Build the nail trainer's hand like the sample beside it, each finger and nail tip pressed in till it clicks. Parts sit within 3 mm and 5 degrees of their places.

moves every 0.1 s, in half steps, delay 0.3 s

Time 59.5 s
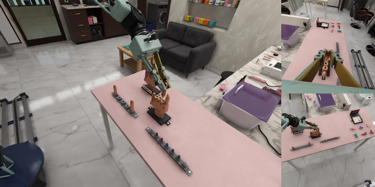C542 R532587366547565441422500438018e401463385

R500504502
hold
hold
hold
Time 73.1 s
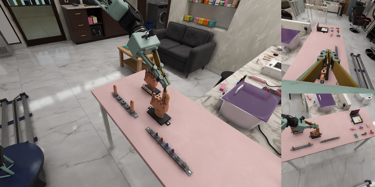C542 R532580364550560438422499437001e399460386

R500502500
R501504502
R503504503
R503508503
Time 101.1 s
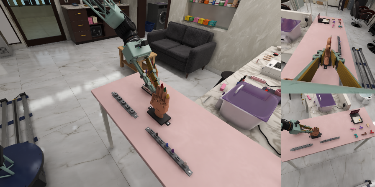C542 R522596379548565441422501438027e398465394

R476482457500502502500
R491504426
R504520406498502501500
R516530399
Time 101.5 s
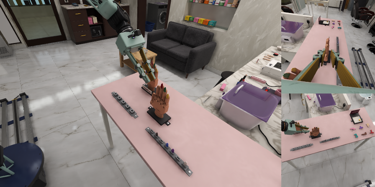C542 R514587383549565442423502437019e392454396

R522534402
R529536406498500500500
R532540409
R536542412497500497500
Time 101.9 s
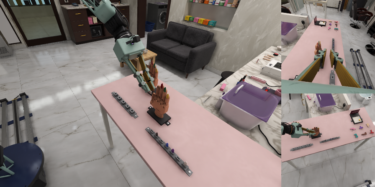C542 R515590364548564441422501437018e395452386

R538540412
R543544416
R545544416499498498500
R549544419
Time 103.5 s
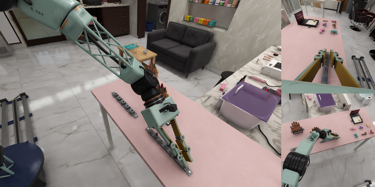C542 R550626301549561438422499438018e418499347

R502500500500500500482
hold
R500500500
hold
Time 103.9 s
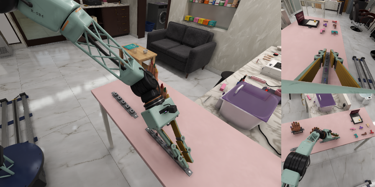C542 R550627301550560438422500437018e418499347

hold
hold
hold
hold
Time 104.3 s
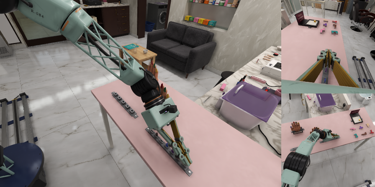C542 R550627300550560438422500437001e418499347

R500484500
R498462501
R489436512
R480418524
R470412538
R463416551
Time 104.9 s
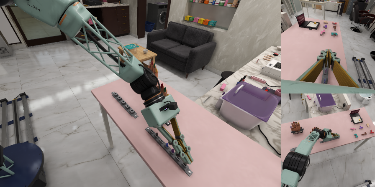C542 R550623301551560438423500437001e417496347

R461424560
R462430565
R462434571
R463438575
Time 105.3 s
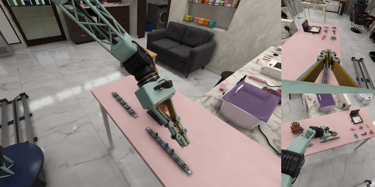C542 R543603310552560439423501436001e412476352

R464442582
R467446585
R470450587
R473454592
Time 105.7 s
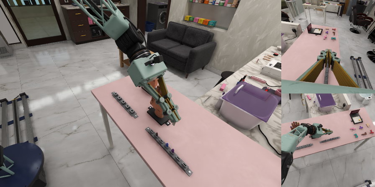C542 R535588326552560439423501436001e406460361

R475458593
R476464597
R482474601
R486486601
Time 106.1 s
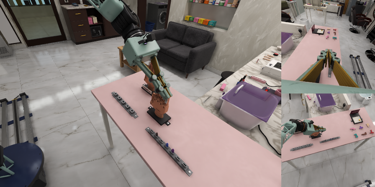C542 R528577345551560438423501437001e399451373

R491510586
R496530567
R501542537
R501542515
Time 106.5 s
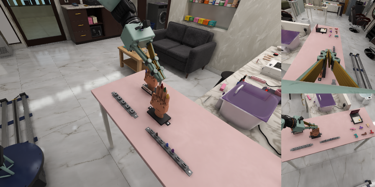C542 R525573366550561438422500437001e394449385

R501528502
R500516500
R498506500
hold
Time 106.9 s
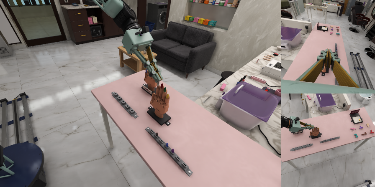C542 R524581373550560437422500438001e396457392

R500500500
hold
hold
R502502500
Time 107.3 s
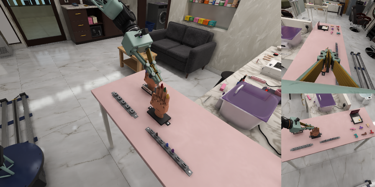C542 R524582373550560438422500437001e396457392

R503506503
R503510503
R502510500
R500510500
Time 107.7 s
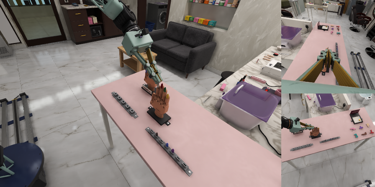C542 R525582374550560438422500437001e396458392

R500512500
R500514500
R500514500
R500516500
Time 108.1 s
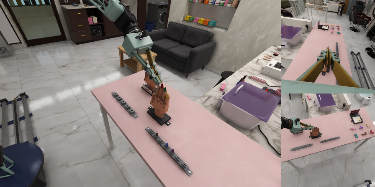C542 R525584374550560438422500437001e397460392

R500518500
R500522500
R502502500500500500500
hold
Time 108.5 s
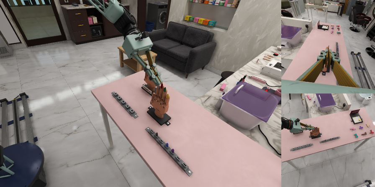C542 R525586374550560438422500437001e397461393

hold
hold
hold
hold
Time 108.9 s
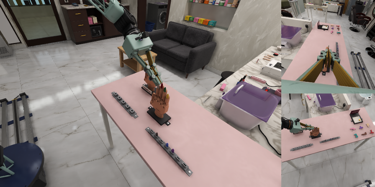C542 R525586374550560438422500438001e397461393

R500500500
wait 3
R500500500500500500510
R500500500500500500509
hold
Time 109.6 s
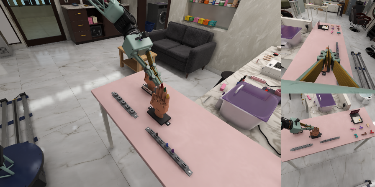C542 R525586374550560438422500437001e397460393

hold
hold
R497492503
R494480509501500502500
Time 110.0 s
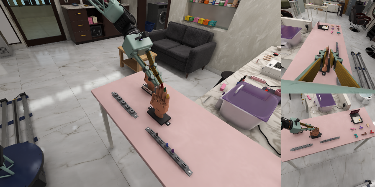C542 R525585374550560438422500437015e397460393

R485468503
R477466486503500503503
R473488458505500503500
R478516431505500505500
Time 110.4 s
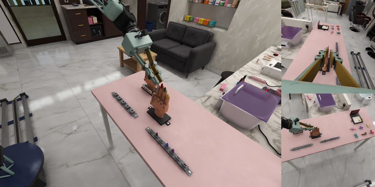C542 R524583375550560438422500437015e396459393

R488544415507500506500
R497556413509502506500
R502562414508502508500
R510570418508500508500
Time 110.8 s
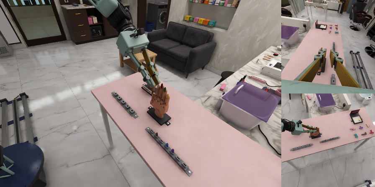C542 R519582364549563440423500437018e394450387

R517572422508500508500
R522572427509500506500
R529574431509500506500
R533578434509498506500
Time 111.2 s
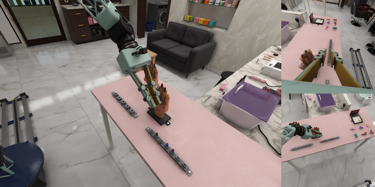C542 R520597345545569443422500437018e400454374

R537578439507498504500
R540574444506498501500
R536562455504498499500
R528548468502498499500
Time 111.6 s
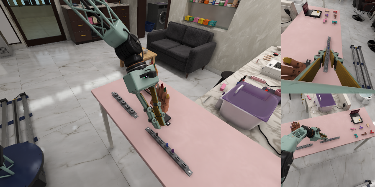C542 R525611332541574447422499438018e407466363

R517528481
R511514490500498498500
R503506497
R502502500
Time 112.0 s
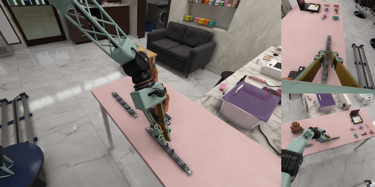C542 R533626321539577450422499438018e413480355

hold
R500500500500500498482
hold
hold
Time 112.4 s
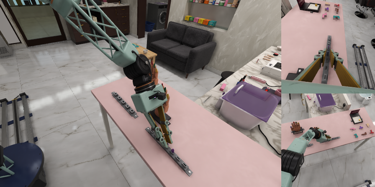C542 R534627320540577450422500437018e414482354

hold
hold
hold
hold
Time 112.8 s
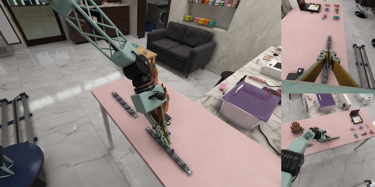C542 R534627320541577450422500437002e414482354

hold
R500484502
R497466503
R485442519
R475426535
R465418549
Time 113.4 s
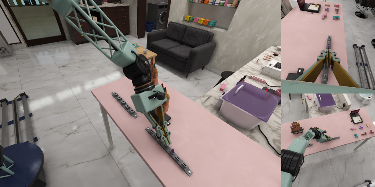C542 R534626320541576450422501437001e414481354

R465422557499502504500
R467426566
R470428571
R476430574
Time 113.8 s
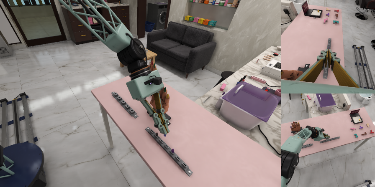C542 R529611327542576451423502436001e408466358

R479434579
R482438584
R485442587
R492448591
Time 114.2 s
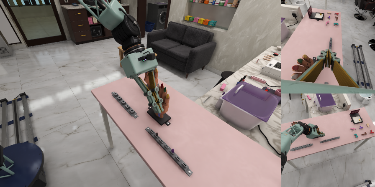C542 R523596343542576450423501437001e401453367

R494458593
R499480590
R503502579
R506532553
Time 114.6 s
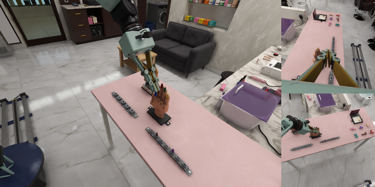C542 R520583361541577450422500437001e395446377

R504554526
R502562509
R501560502
R500550502
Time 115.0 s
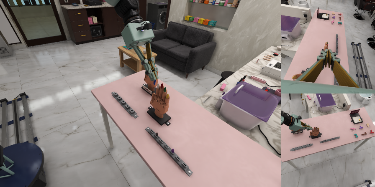C542 R520581377540577450422499438001e395451387

R500544500
R500530500
R500516500
hold
